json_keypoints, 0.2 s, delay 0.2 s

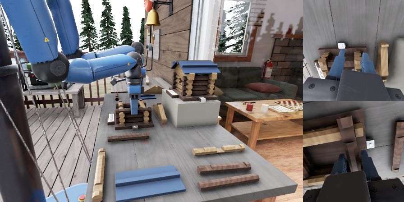R 392 17 78, 0 0 -100, 0 -100 0, 36. L 436 228 123, 0 0 -100, 97 -24 0, 36. Base. Camera 314 -715 362, 20 93 -31, 98 -21 2
{"right": {"points": [392.2, 17.2, 198.1, 391.9, 45.1, 78.0, 391.8, -11.1, 78.1]}, "left": {"points": [436.5, 227.9, 242.7, 463.6, 220.9, 122.7, 409.1, 234.2, 122.7]}, "base": [0.0, 0.0, 0.000]}

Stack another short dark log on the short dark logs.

{"right": {"points": [396.3, 11.2, 219.4, 396.4, 40.1, 99.6, 396.4, -16.0, 99.2]}, "left": {"points": [431.3, 201.9, 247.5, 457.7, 190.8, 127.6, 404.6, 209.1, 127.4]}, "base": [0.1, 0.1, 0.000]}
